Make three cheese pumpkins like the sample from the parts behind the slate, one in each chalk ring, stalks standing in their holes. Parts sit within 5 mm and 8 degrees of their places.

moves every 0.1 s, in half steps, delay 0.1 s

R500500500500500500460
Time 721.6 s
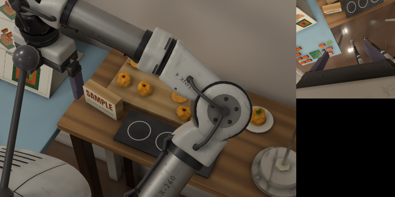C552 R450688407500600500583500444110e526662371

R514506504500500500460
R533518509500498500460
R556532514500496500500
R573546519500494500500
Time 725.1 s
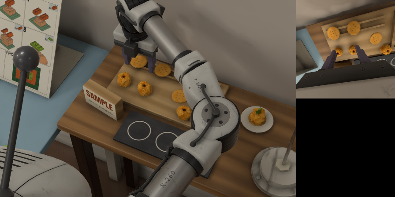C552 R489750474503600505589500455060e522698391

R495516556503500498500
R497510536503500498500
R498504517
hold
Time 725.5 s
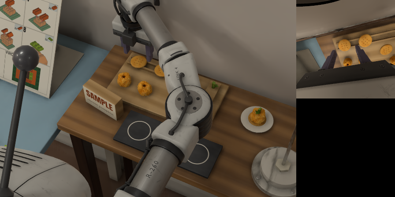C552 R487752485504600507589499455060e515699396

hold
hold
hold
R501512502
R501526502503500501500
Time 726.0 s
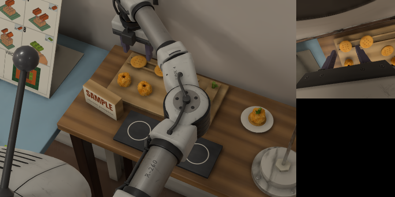C552 R487753485504600507589499455060e515700396

R500532500
R500530500500500500490
R500524500500500500500
R500516500
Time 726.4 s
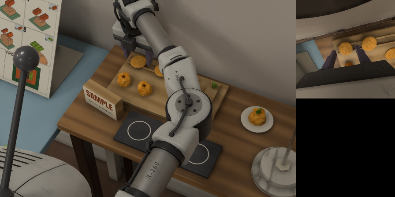C552 R487759485504600508589500455060e516703396

hold
R500502500
R500500500500500500493
hold
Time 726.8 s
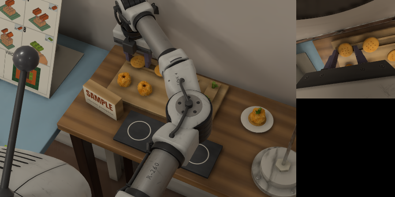C552 R487761485504600508589500455046e516703396

R500500500
hold
R500500500500500500497
R500500500500500500497
R500500500500500500497
R500498500
R502490499
R502478492
R508470470
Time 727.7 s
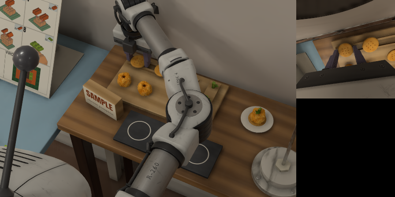C552 R488758484504600508589500455045e517702395

R517468444
R523478427
R522488421
R517494417
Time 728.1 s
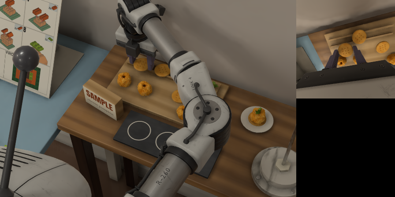C552 R491754472504600508589500455045e530699385

R516498415
R512502415
R507506415
R502510414
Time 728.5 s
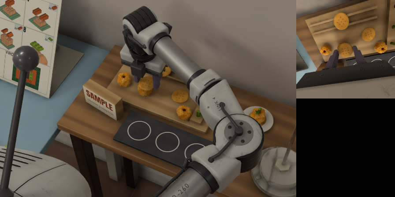C552 R494754452504600508589500455045e541697372

R496514415
R487516420
R480518428e523512464
R479514447
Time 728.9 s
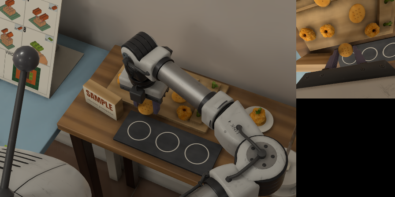C552 R492756436504600508589501455045e548698361

R484510468
R491506484
hold
R500500500
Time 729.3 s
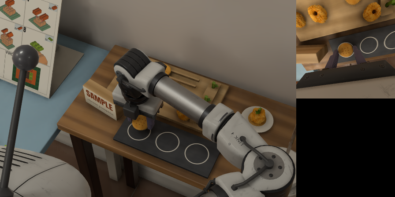C552 R489758430503600508589501455045e549699360

hold
hold
R497508495499500498500
R494516490
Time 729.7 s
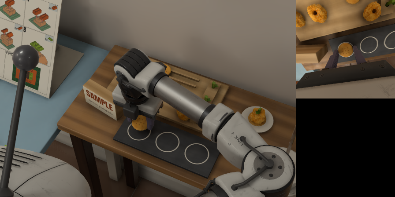C552 R489759430504600507589500455045e549699360

R493520492
R497522495
R499520498
R499514498500500500509
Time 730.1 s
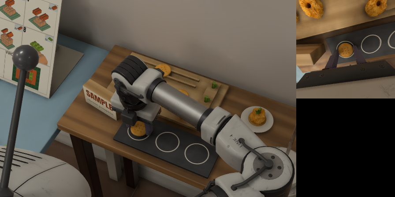C552 R488763428504600507589500455045e549701360

hold
R500502500
hold
hold
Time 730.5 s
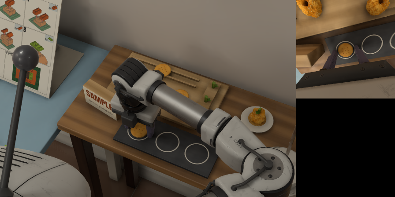C552 R488764428504600507589500455054e549701360

hold
R504492502
R508482507
R520472528
R530468549500500500506
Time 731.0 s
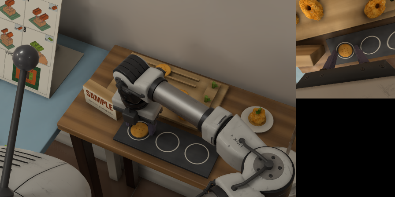C552 R491759432504600507589500455054e549700360

R533472571
R531476583
R526478591
R522482596
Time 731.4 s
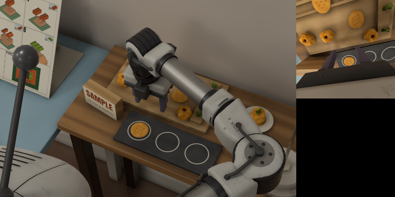C552 R497755448504600507589499455060e544698368

R520486597503500501500
R521490594
R520494588
R517498578
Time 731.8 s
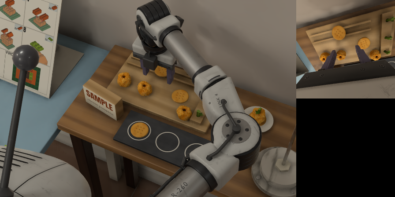C552 R502752468503600507589500455060e534698381

R514500557
R510500534
R504500516
hold
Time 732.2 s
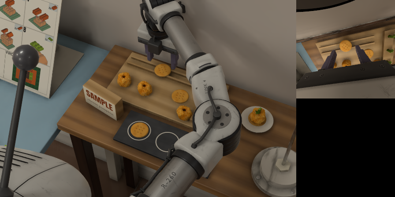C552 R504752477504600508589500455060e528698386

hold
hold
hold
R500514500
R500528500
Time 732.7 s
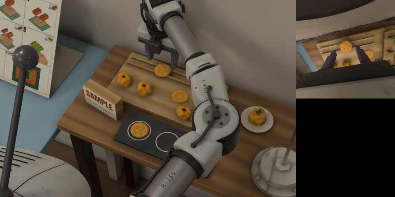C552 R504753477504600508589500455060e528699386

R500536500
R500532500500500500490
R502526499
R500516500
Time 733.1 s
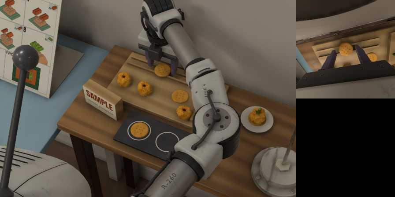C552 R504760477504600508589500455060e529702386

R500508500
hold
hold
R500500500500500500492
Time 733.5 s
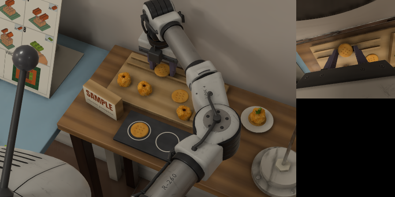C552 R504761477504600508589500455050e529702386

hold
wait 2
R499490498
R500478491
R502472467
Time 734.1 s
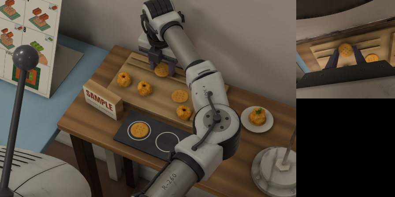C552 R504759476504600508589500455045e529701385

R507472439
R508478413
R506484398e564496422
R507490390e561498417
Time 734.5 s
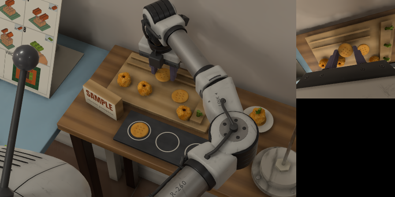C552 R505754459504600509589500455045e541698372

R508498388
R508504388
R507510390
R505516403
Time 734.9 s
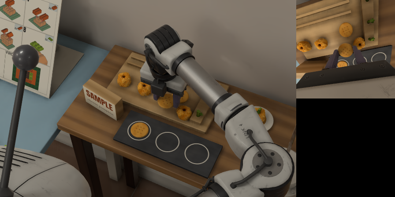C552 R506754438504600509589500455045e552698354

R503520420
R503520445
R504514466
R502508483
